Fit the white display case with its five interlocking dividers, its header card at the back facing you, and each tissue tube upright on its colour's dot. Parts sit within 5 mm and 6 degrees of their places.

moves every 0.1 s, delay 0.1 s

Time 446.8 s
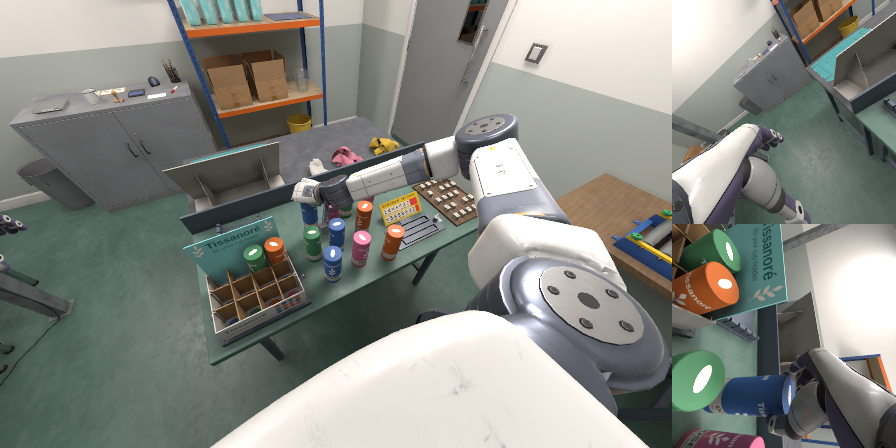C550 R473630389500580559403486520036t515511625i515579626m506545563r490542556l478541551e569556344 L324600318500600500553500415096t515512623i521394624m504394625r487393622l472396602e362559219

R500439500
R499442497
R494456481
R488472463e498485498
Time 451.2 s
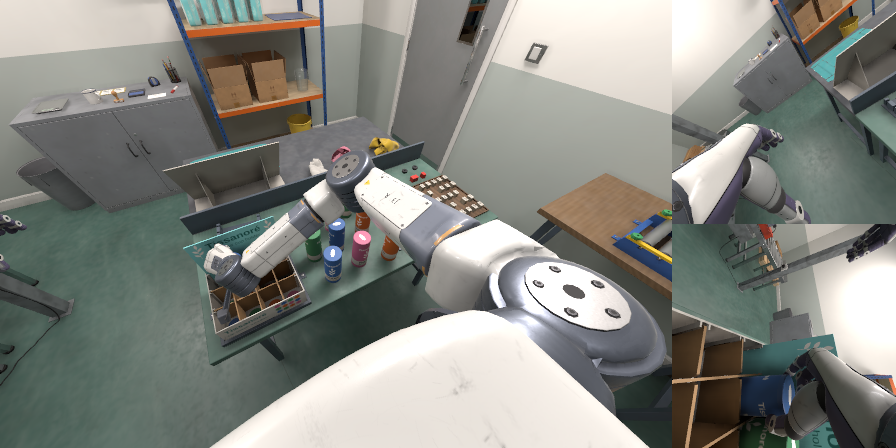C550 R418652337500581559403486520036t515511624i515579626m506545563r490542556l478541551e507576338 L324600318500600500553500415096t515512623i521394624m504394625r487393622l472396602e362560219

R501500500t500499500i500501500
R500500500t500497500i500503500
Rt501495500i501505500
Ri500504500
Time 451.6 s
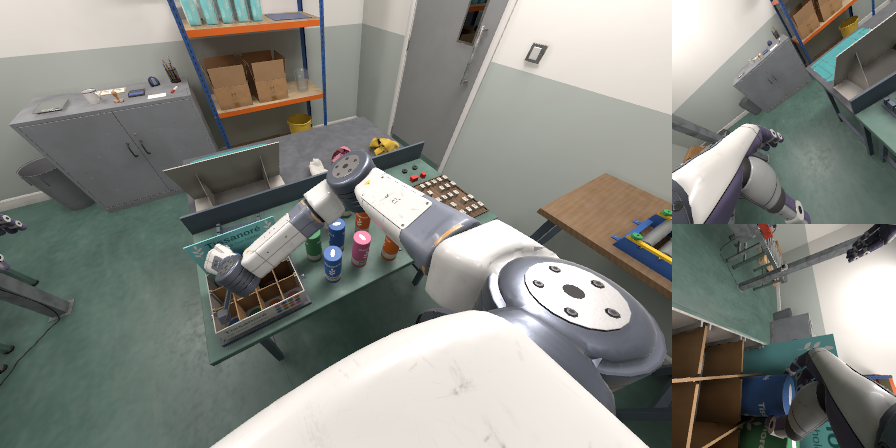C550 R418652337500581558403486520041t515508624i515583626m506545563r490542556l478541551e507576338 L324600318500600500553500415096t515512623i521394624m504394625r487393622l472396602e362560219

Rt500499500i500504500m500499503r500499502l500499502
Ri500502500m500499506r500499504l500499503
R501493500r500498507l501497504
R502480499m500500506r500499506l501499505e503485505
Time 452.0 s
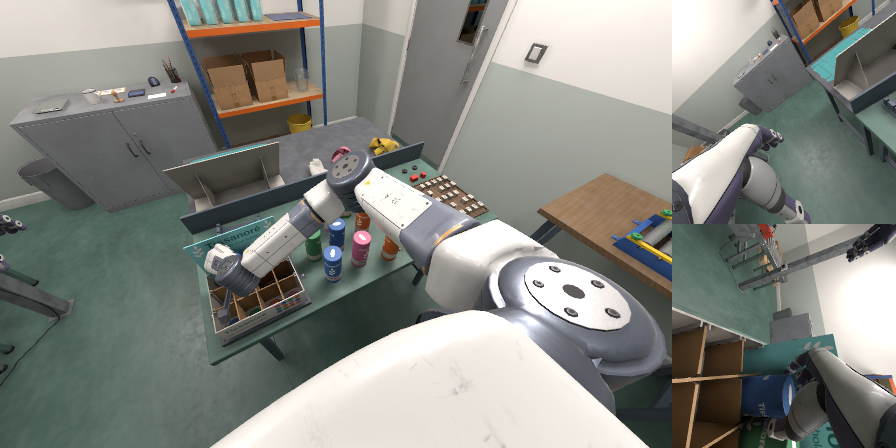C550 R418651337500581558403486520043t515507624i515586626m506544568r490541560l478540554e507575339 L324600318500600500553500415096t515512623i521394624m504394625r487393622l472396602e362560219

R513474502500501500500t500495500i500505500m500500505r500500503e510480509
R531479507500502500500m500500505r500500502l500500503e526482514
R548489513500504499500r500500502e539489516
R556495515500505500500l500500502e546493515
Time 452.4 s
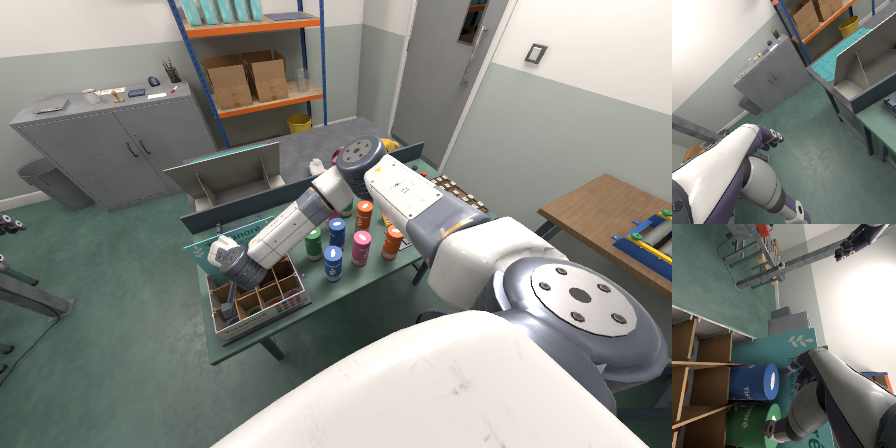C550 R429643340502581559403486522050t515503624i515591626m506544574r490540564l478539558e517569344 L324600318500600500553500415096t515512623i521394624m504394625r487393622l472396602e362560219

R557497516500505500500r500500502e549493513
R557498516500505500500l501500501e550492510
R556498516500505499500e551492507
R556498515500505499500e553492504
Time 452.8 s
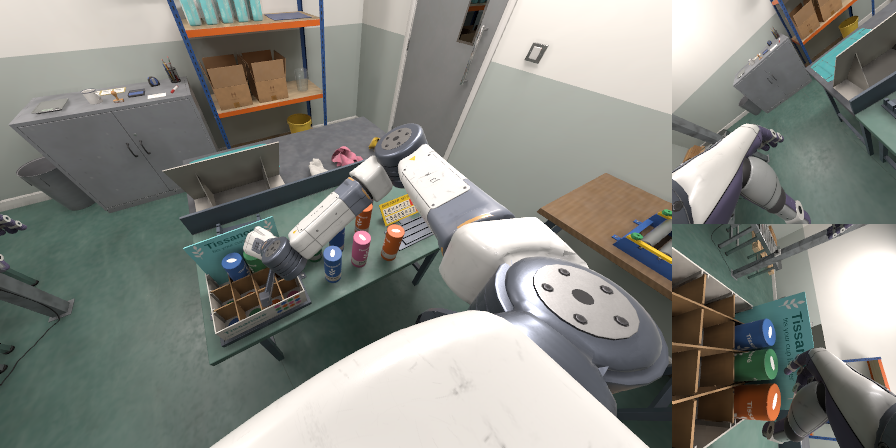C550 R452642345506581558405486529050t515502624i515591626m506544574r490540566l479539560e536566347 L324600318500600500553500415096t515512623i521394624m504394625r487393622l472396602e362560218

R555498517500504500500e554492500
R555498520500504500500e555491496
R552499526500505500500
R548499532500505500500e558499487
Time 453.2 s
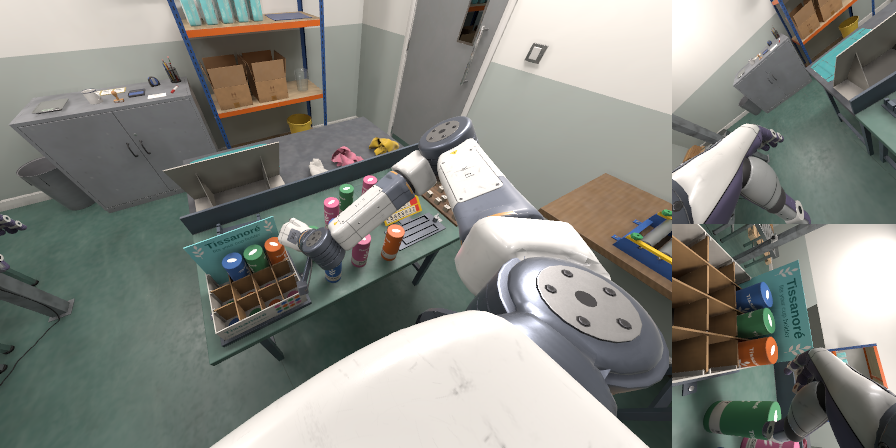C550 R474641353509581558407486534050t515502624i515591626m506544574r490540566l479539560e558563346 L324600318500600500553500415096t515512623i521394624m504394625r487393622l472396602e362560219

R543500539500505499500
R538500545500505499500
R534500548500505500500
R532500549500505500500e525492489
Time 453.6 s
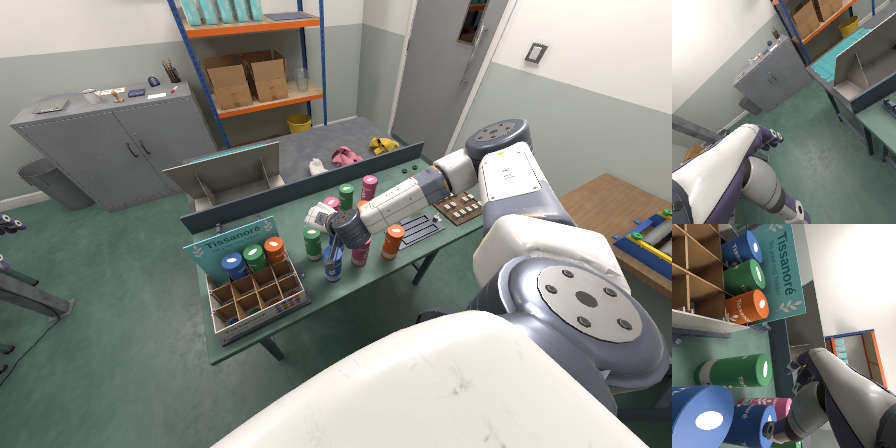C550 R489641370513581557410486541050t515502624i515591626m506544574r490540566l479539560e576561340 L324599318500600500553500415096t515512623i521394624m504394625r487393622l472396602e362559219

R532500549501505500500e522492490
R532500549501505500500e516493492
R532501550500505500500
R532501549500505500500
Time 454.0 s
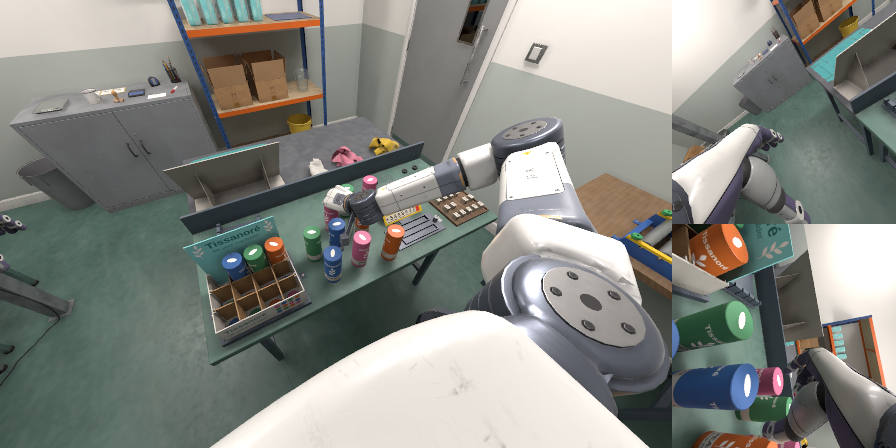C550 R503641390517581556413486547050t515502624i515591626m506544574r490540566l479539560e584559337 L324600318500600500553500415096t515512623i521394624m504394625r487393622l472396602e362560219

R532501549500504500500
R532500549500504501500
R532500550500505501500e499496501
R532501549501505500500
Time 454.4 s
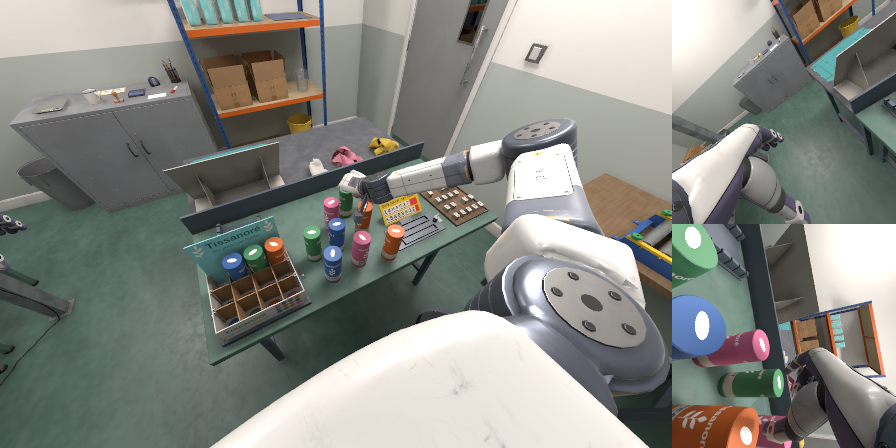C550 R516642409520581555416486552050t515502624i515591626m506544574r490540566l479539560e585558336 L324600318500600500553500415096t515512623i521394624m504394625r487393622l472396602e362560219

R531500549501505500500
R531500548500505500500
R528500544500504500500
R522500535500503500500
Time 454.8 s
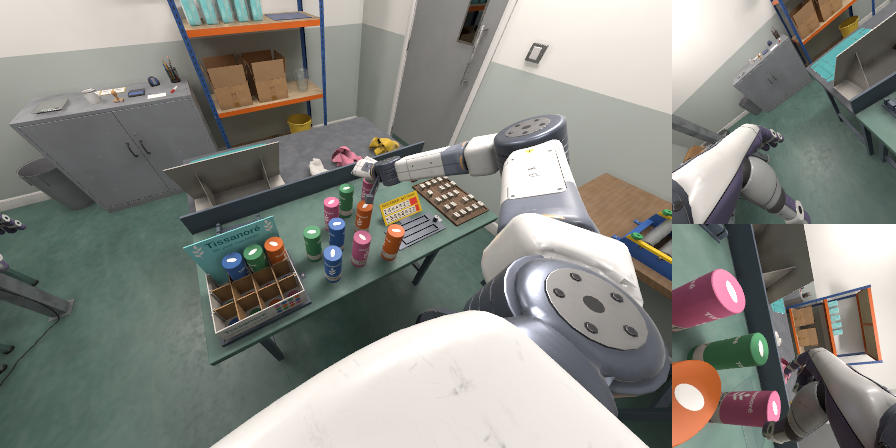C550 R529641428524581554419486557050t515502624i515591626m506544574r490540566l479539560e581558338 L324599318500600500553500415096t515512623i521394624m504394625r487393622l472396602e362559219

R515500522
R507500511501501500500
R502500503
hold
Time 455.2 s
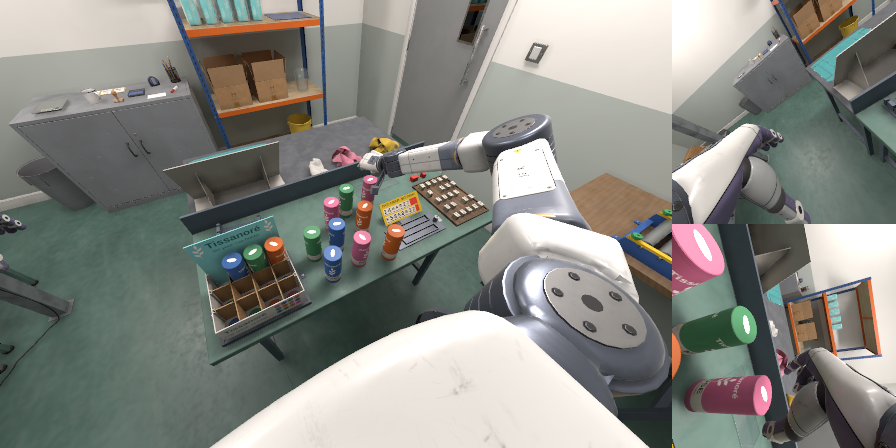C550 R532641434524581554420485558050t515502624i515591626m506544574r490540566l479539560e579559339 L324599318500600500553500415096t515512623i521394624m504394625r487393622l472396602e362559219

hold
R500500500
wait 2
R499511499500501499500
R498522499
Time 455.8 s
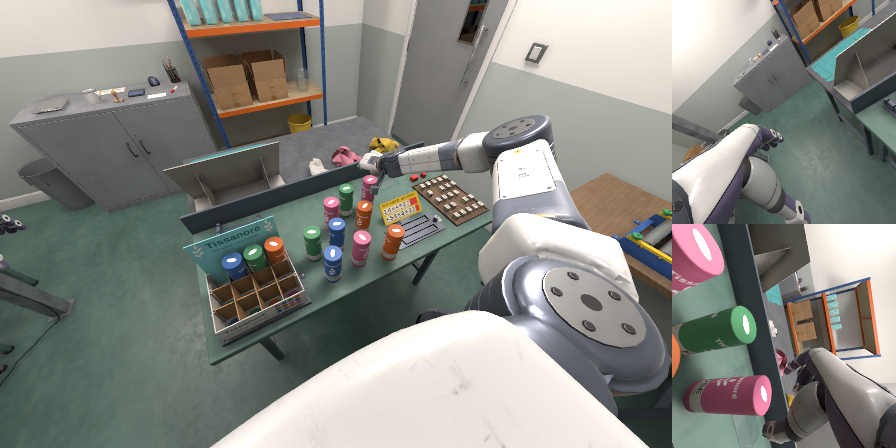C550 R533642434525581554421485559050t515502624i515591626m506544574r490540566l479539560e579560339 L324599318500600500553500415096t515512623i521394624m504394625r487393622l472396602e362559219

R498529499
R500525500
R500515500
R500505500
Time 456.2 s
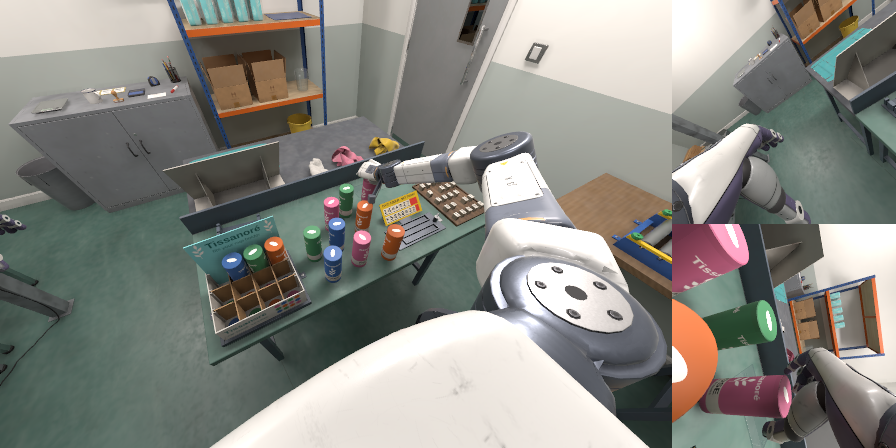C550 R532652434526581553421486559050t515502624i515591626m506544574r490540566l479539560e577568339 L324600318500600500553500415096t515512623i521394624m504394625r487393622l472396602e362559218

hold
Rt500505500i500495500
R500501500t500512500i500489500
Ri500489500
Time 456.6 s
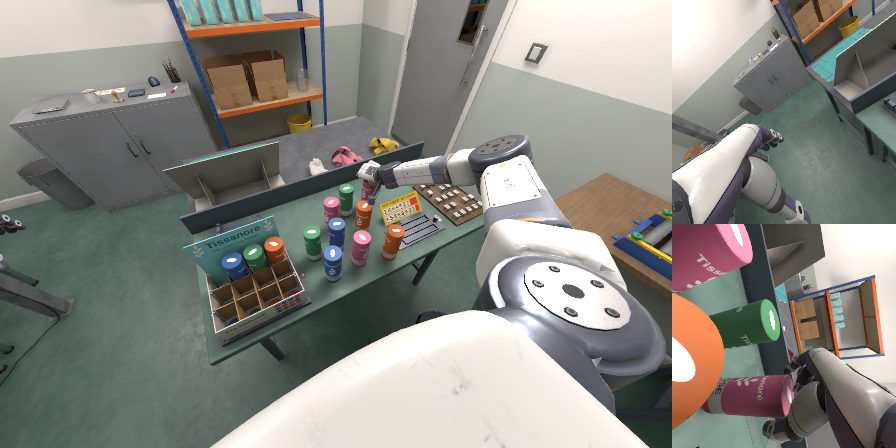C550 R532652434526581553421486559043t515507625i515586626m506544574r490540566l479539560e577568339 L324599318500600500553500415096t515512623i521394624m504394625r487393622l472396602e362559219

Rt500501500i500500499
Rt500504500i500496500m500500499r500500499l500500499
Rt501509499i501491499m500500497r500500497l500500497
Rt501512499i501488499l501500497
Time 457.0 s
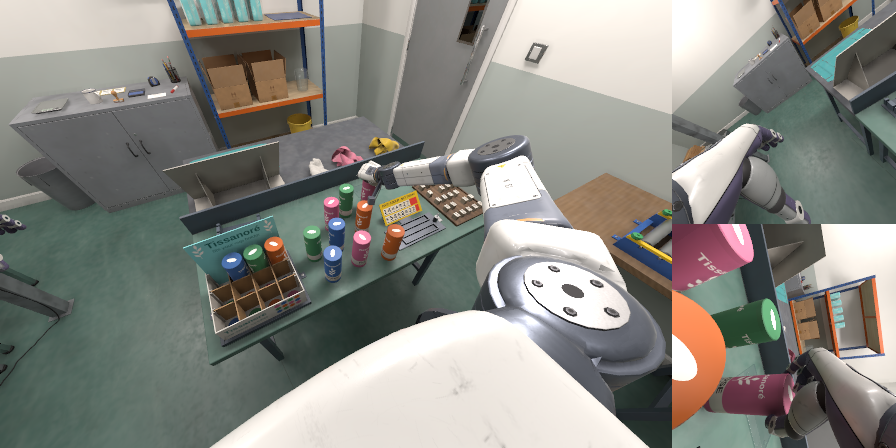C550 R532652434526581553421486559036t515512624i515581625m506544573r490540565l479539558e577568339 L324599318500600500553500415096t515512623i521394624m504394625r487393622l472396602e362559219

Rm500500497r500500497
Rt501513499i501488499m500500497r500500497l501501497
Rm500500497
Rt500513499m500500497r500500497l500500498
Rm500500497r500501497l500500498
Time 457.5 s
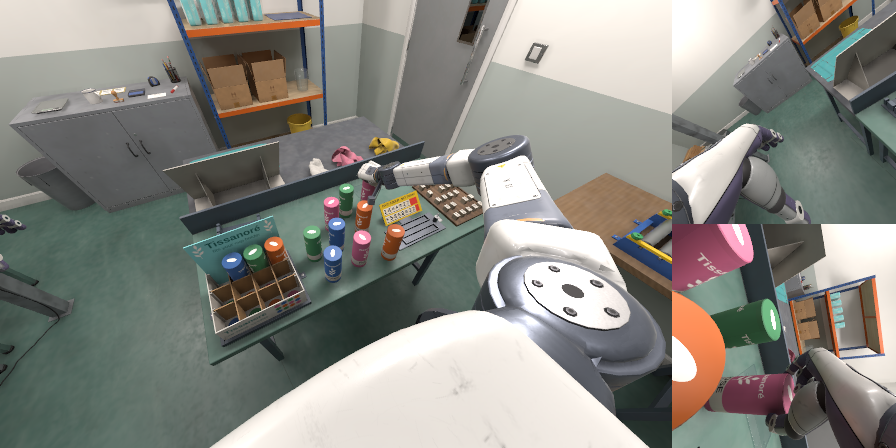C550 R532652434526581553421486559034t515513624i515580625m506544568r490540561l479540555e577568339 L324599318500600500553500415096t515512623i521394624m504394625r487393622l472396602e362559219

hold
Rm500500497r500501498l500501498
R499493499
R498480497m500500497r500501498e503478501
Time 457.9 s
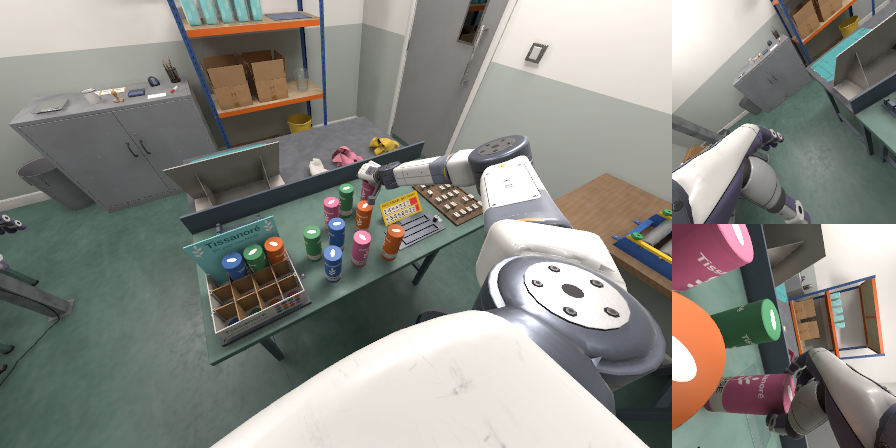C550 R532652434526581553421486559034t515513625i515581625m506544565r490541558l478540552e577567339 L324599318500600500553500415096t515512623i521394624m504394625r487393622l472396602e362559218

R497463495e508467500
R496451493t501512499m500501499r500501499l500501499e514463496
R496445491e519469491 Le500500500
R495443491e520475489
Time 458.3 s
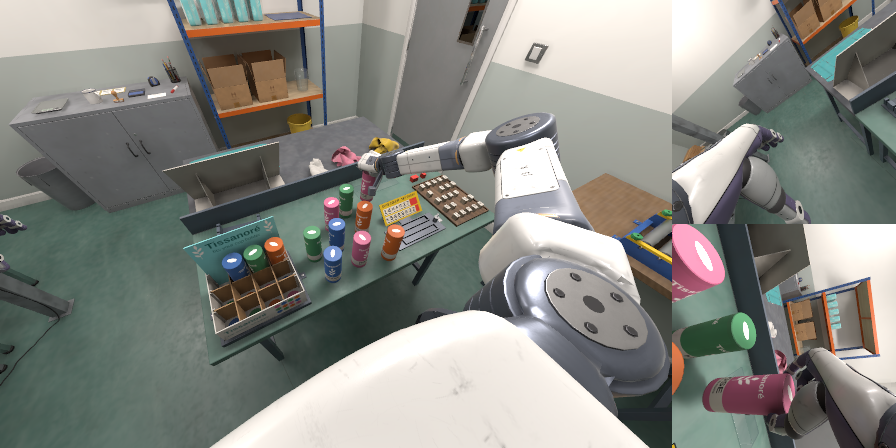C550 R531635432526580554421486559035t515513625i515580625m506545563r490542556l478541551e582555338 L324600318500600500553500415096t515512623i521394624m504394625r487393622l472396602e362560219

R492444488e521482487
R488447484e521490486
R482455474500499500500e519494487
R477468464500497500500e517497488
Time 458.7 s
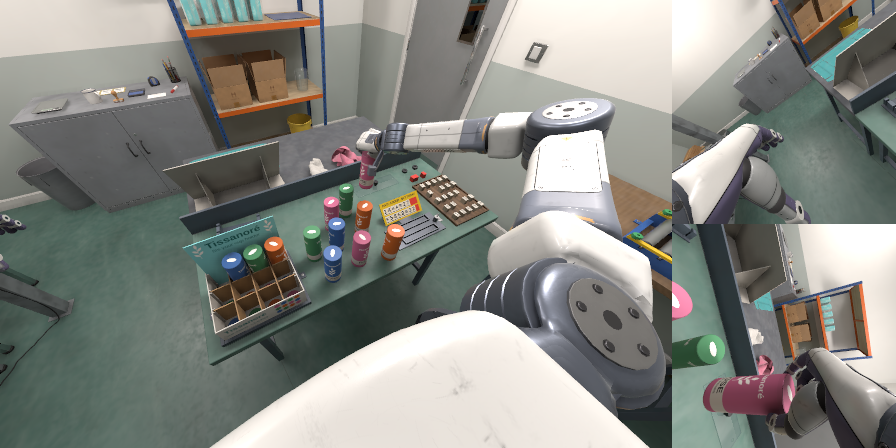C550 R526613425525581554421486559035t515513625i515580625m506545563r490542556l478542551e590549332 L324599318500600500553500415096t515512623i521394624m504394625r487393622l472396602e362559218

R472481456500495500500e512498491
R470493453499495500500
R468499452499496500500
R468500452500496500500
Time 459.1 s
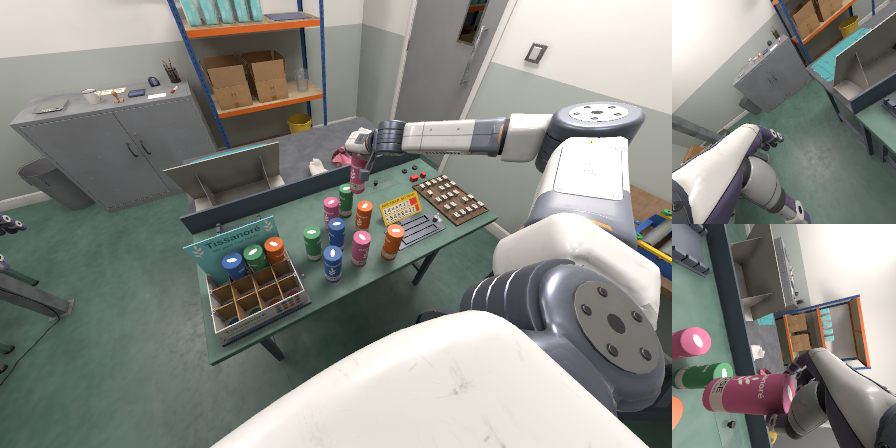C550 R514609407522581555417486554035t515513625i515580625m506545563r490542556l478542551e594550330 L324600318500600500553500415096t515512623i521394624m504394625r487393622l472396602e362560219

R468500451500496500500
R468500450500495500500
R468500450500495500500e489496508
R468500451500496500500
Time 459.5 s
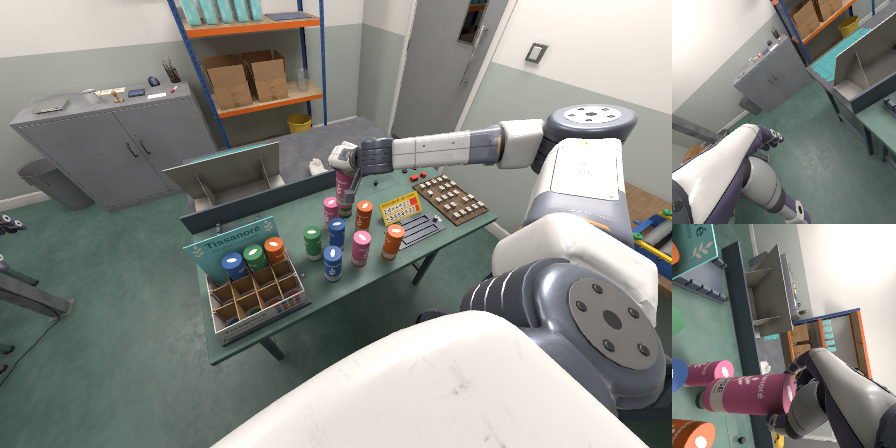C550 R501609387518580556414486549035t515513625i515580625m506545563r490542556l478542551e591550331 L324600318500600500553500415096t515512623i521394624m504394625r487393622l472396602e362560219

R468500452499496500500
R467501452499496500500
R467501452500495499500e469496517
R466500452500495500500e463494519
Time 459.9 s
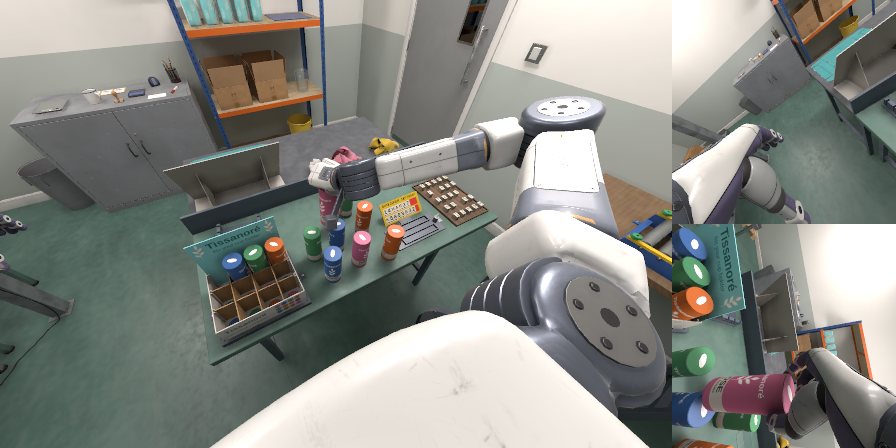C550 R488609368515581557411486544035t515513625i515580625m506545563r490542556l478542551e582549337 L324600318500600500553500415096t515512623i521394624m504394625r487393622l472396602e362560219

R464499455500496500500
R459499458499496500500
R455501464500495500500e441499517
R450500470500495500500e439498514
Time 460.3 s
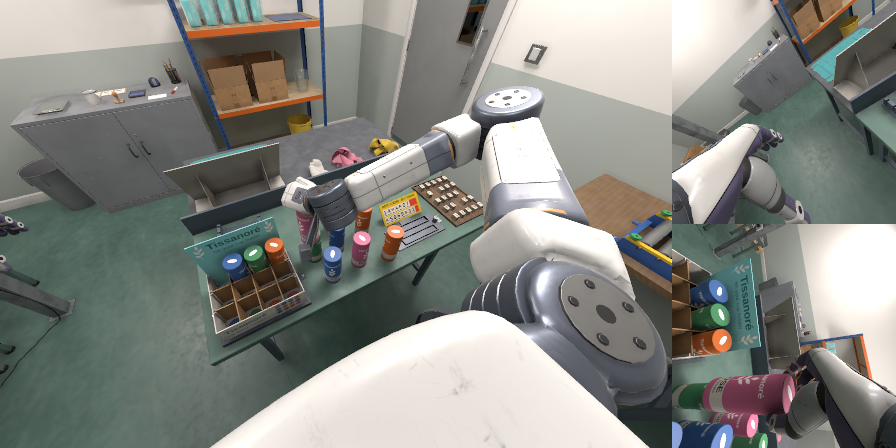C550 R472610351512581558409486538035t515513625i515580625m506545563r490542556l478542551e562549345 L324600318500600500553500415096t515512623i521394624m504394625r487393622l472396602e362560219

R448500475500496500500e436499509
R447499477500496500500e439501505
R447500477500495500500e440501500
R447500478500495500500e443501496
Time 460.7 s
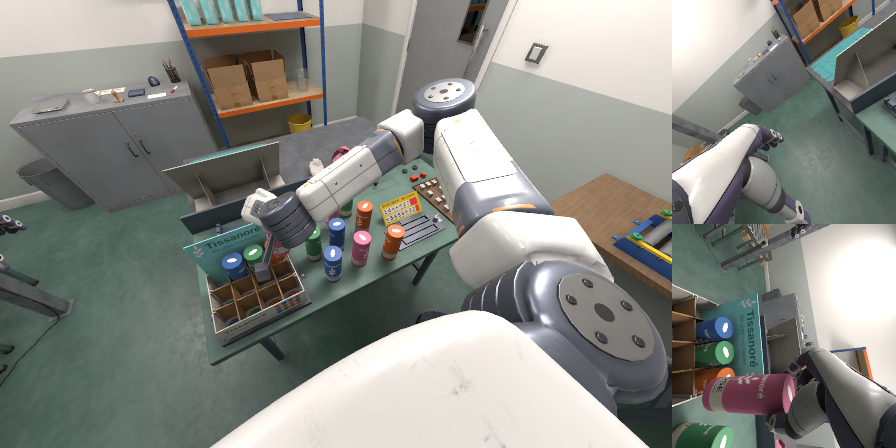C550 R451609342508580559406486532035t515513625i515580625m506545563r490542556l478542551e538548348 L324600318500600500553500415096t515512623i521394624m504394625r487393622l472396602e362560219

R446500478500496500500e444502493
R446499479500496500500e448503490
R445499479500495501500e450503487
R447500479500495501500e454504485
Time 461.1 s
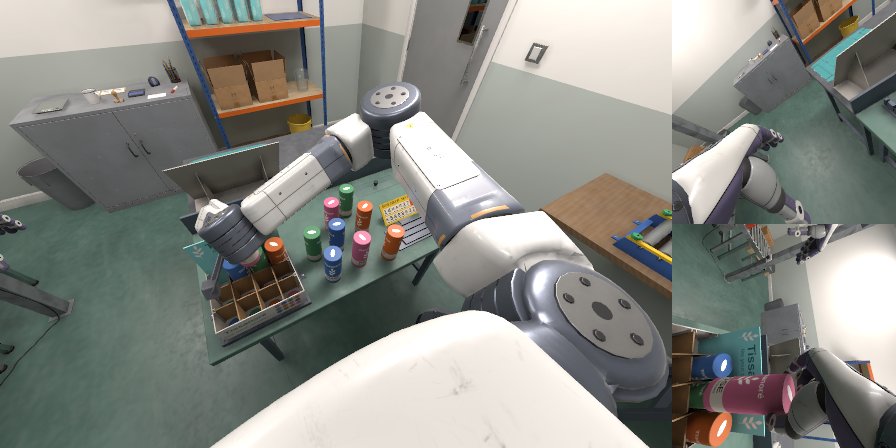C550 R429609333505581559405486527035t515513625i515580625m506545563r490542556l478542551e516549344 L324600318500600500553500415096t515512623i521394624m504394625r487393622l472396602e362560219

R447502479500495501500e453506481
R448506480500495500500e457508480
R455517487500495500500e465514482
R466534497e475524486 Le500499500
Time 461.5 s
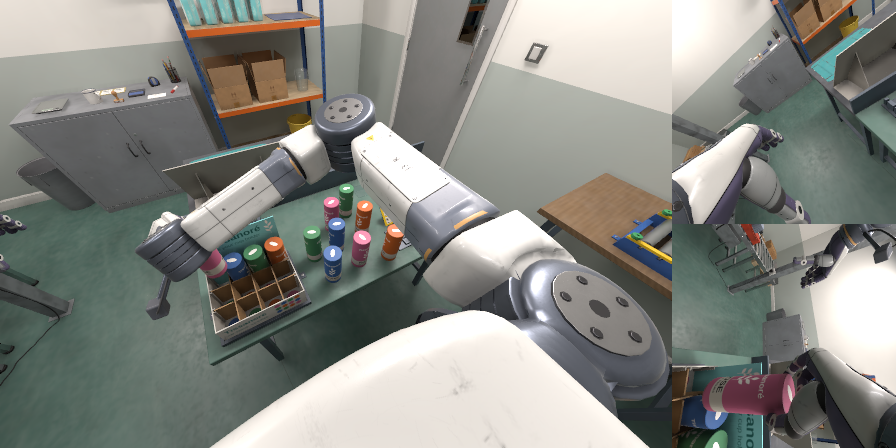C550 R408611326502581559403487521035t515513625i515580625m506545563r490542556l478542551e498552337 L324600318500600500553500415096t515512623i521394624m504394625r487393622l472396602e362559219

R481543506e486529491
R493540510e495524496
R500526509
R502513504
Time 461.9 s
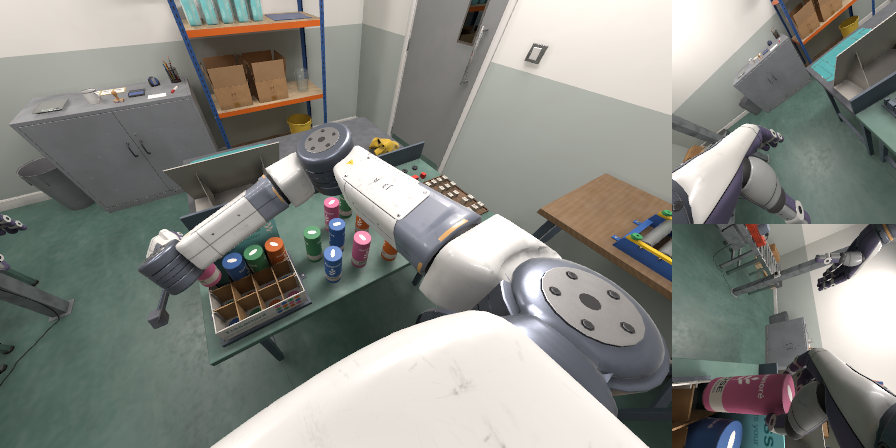C550 R403626328501581559403487520035t515513625i515580625m506545563r490542556l478542551e494561334 L324600318500600500553500415096t515512623i521394624m504394625r487393622l472396602e362559218

R501503501
hold
hold
hold
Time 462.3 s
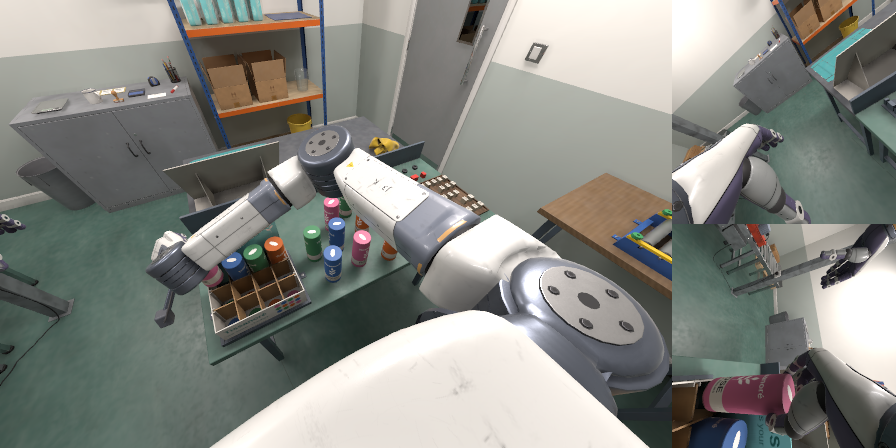C550 R403627329501581559403486520035t515513625i515580625m506545563r490542556l478542551e495561334 L324599318500600500553500415096t515512623i521394624m504394625r487393622l472396602e362559219

hold
R502505503
R503510505499501499500
R503515505
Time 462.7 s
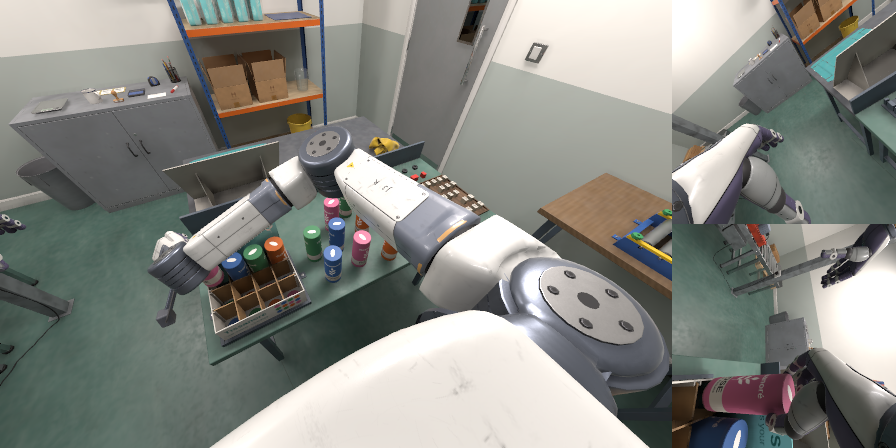C550 R404629330501581559403487520035t515513625i515580625m506545563r490542556l478542551e495563335 L324599318500600500553500415096t515512623i521394624m504394625r487393622l472396602e362559219

R501516502
R500512500
R500505499
R500500500
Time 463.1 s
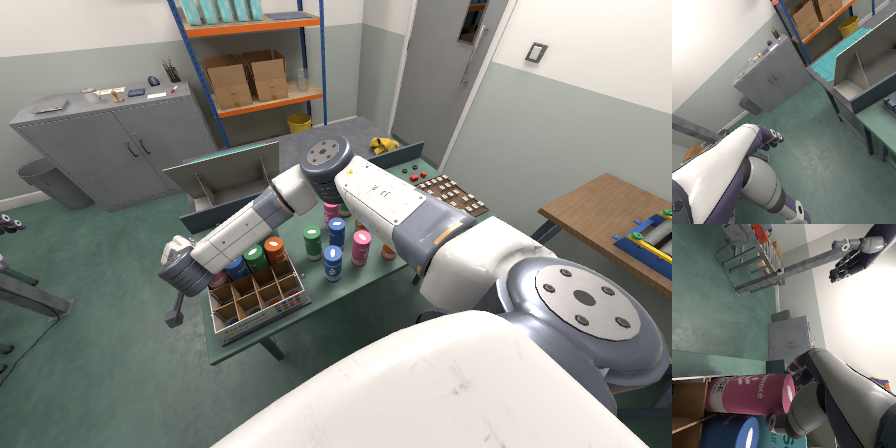C550 R404634330502581558403487521035t515513625i515580625m506545563r490542556l478542551e495566334 L324599318500600500553500415096t515512623i521394624m504394625r487393622l472396602e362559218

hold
hold
R500513500
R500526499e497514495
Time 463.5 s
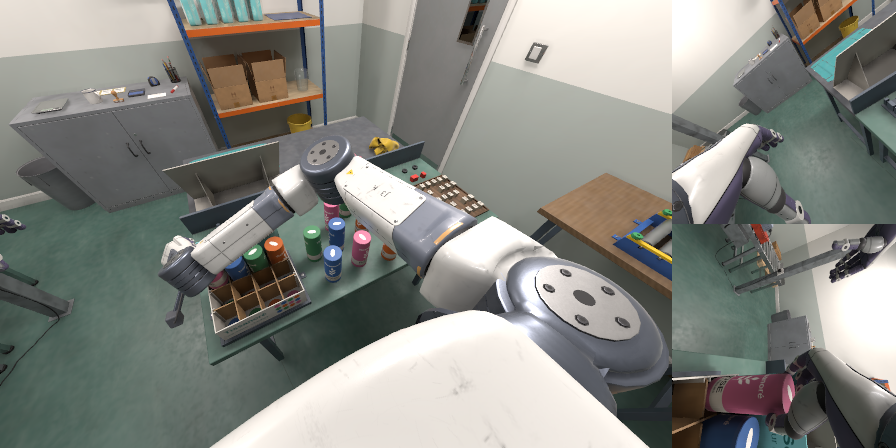C550 R404635330502581559403487521035t515513625i515580625m506545563r490542556l478542551e495567334 L324599318500600500553500415096t515512623i521394624m504394625r487393622l472396602e362559219

R501535498e496519493
R501534499e497520493
R501531499e499519494
R500522500
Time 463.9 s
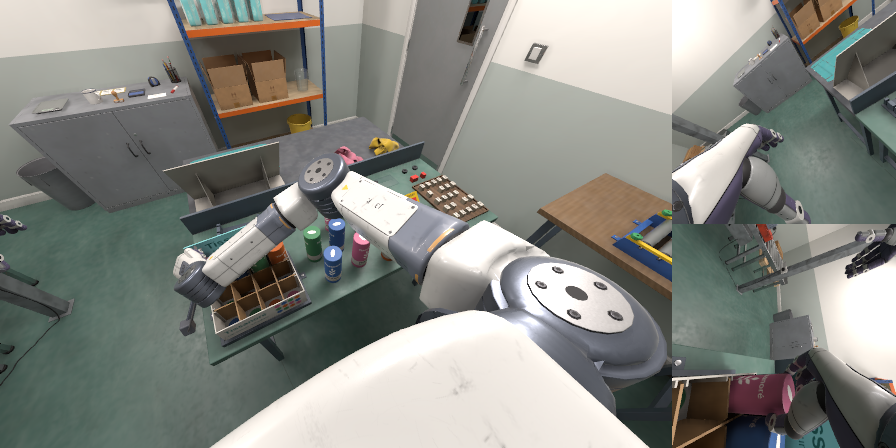C550 R404649330502581558403487521035t515513625i515580625m506545563r490542556l478542551e494575331 L324600318500600500553500415096t515512623i521394624m504394625r487393622l472396602e362560219

R500512500
Rt500509499i500491499
Rt500503500i500497500
R500500500t500499500i500501500
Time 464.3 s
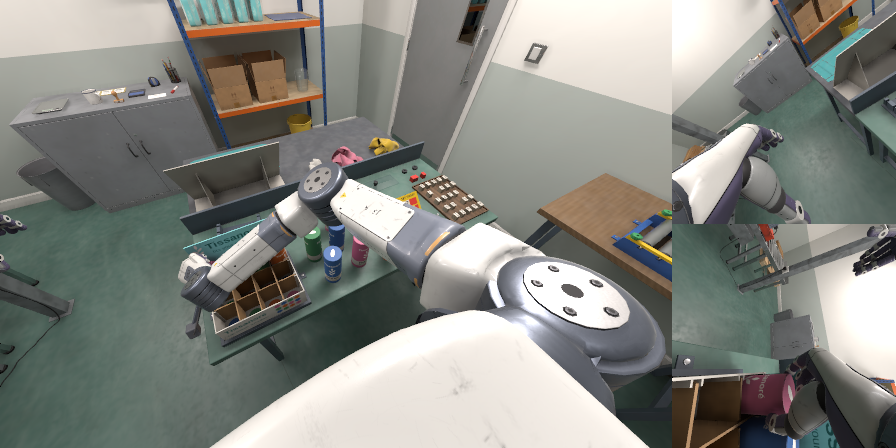C550 R404652330502581559403487521036t515512625i515581625m506545563r490542556l478542551e493577330 L324600318500600500553500415096t515512623i521394624m504394625r487393622l472396602e362560219

Rt501497500i501503500
Rt501495500i501504500
hold
Rt500498500i500503500m500499503r500499502l500499501
Rm500499507r500497503l501497503
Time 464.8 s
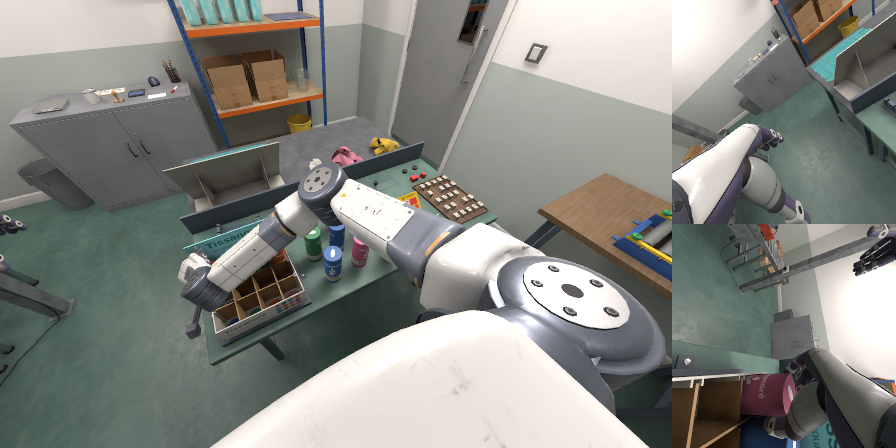C550 R404652330502581558403487521043t516507625i516585625m506545563r490542556l478542551e494577330 L324600318500600500553500415096t515512623i521394624m504394625r487393622l472396602e362560219

R500493500m500498507r500499506l501498505
R501480499m500500506r500499504l500499503
R512473502499501501500t499495500i499505500m500500505r500500503l500500502
R530477508498503502500r500500502l500501503e524481520
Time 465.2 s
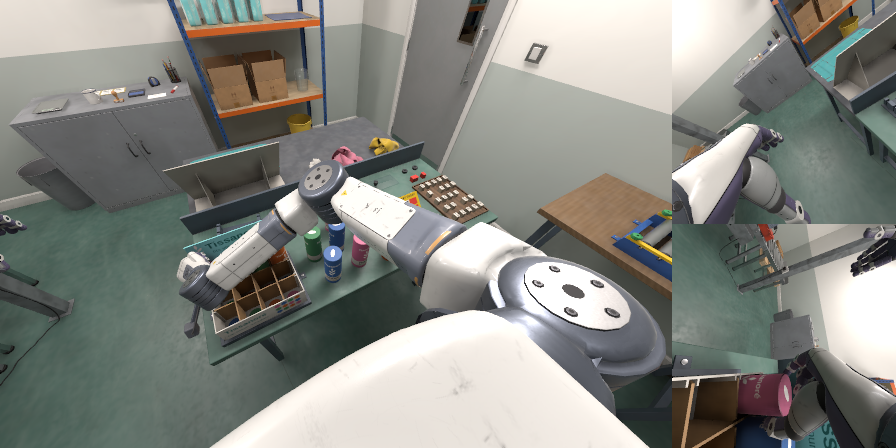C550 R405647330502581559403487520043t515507625i516587625m506543571r490540562l478539555e496574333 L324600318500600500553500415096t515512623i521394624m504394625r487393622l472396602e362560218

R546485515496506502500t500496500r500500502
R554490518495507502500i500501500r500500502l500500502
R556492519495507503500r500500502l500500501e551493523
R556493519495507503500r500500502e553491520
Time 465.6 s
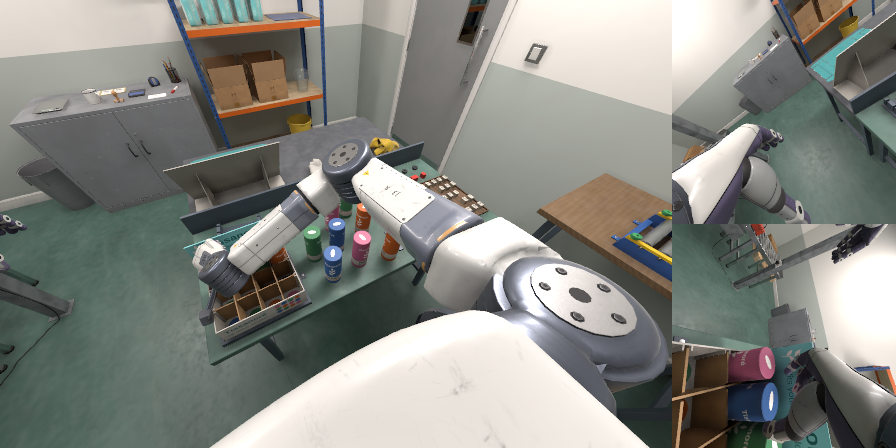C550 R423641335503584554405485529050t515503625i515591625m506544574r490540564l478540558e513569342 L324600318500600500553500415096t515512623i521394624m504394625r487393622l472396602e362560219

R554493519495507503500l501500501e553490516
R554492519495507502500
R555493519496507502500
R555493518496507502500e558493504
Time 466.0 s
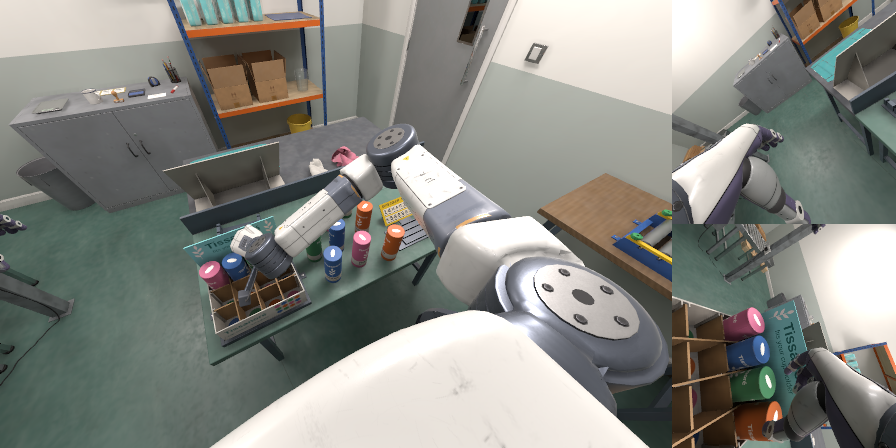C550 R445638342504588548409483538050t515503625i515591625m506544574r490540566l479539559e536566347 L324600318500600500553500415096t515512623i521394624m504394625r487393622l472396602e362560219

R556493519495507503500e560491499
R555493520495507503500e561489495
R554494523495508503500e563488491
R552495526495508502500
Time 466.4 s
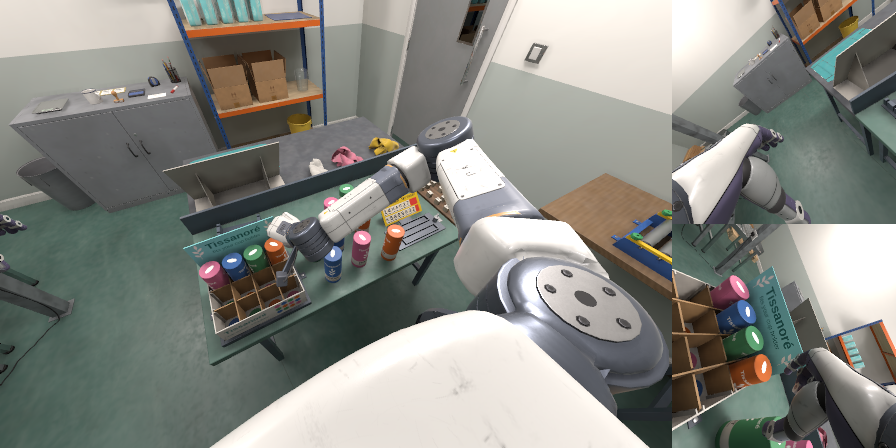C550 R467635349504591542414482548050t515503625i515591625m506544574r490540566l479539559e560561346 L324600318500600500553500415096t515512623i521394624m504394625r487393622l472396602e362560218

R548496532495507502500
R545497537495507502500
R541500541495507503500e544492480
R539504543495507503500e535492482
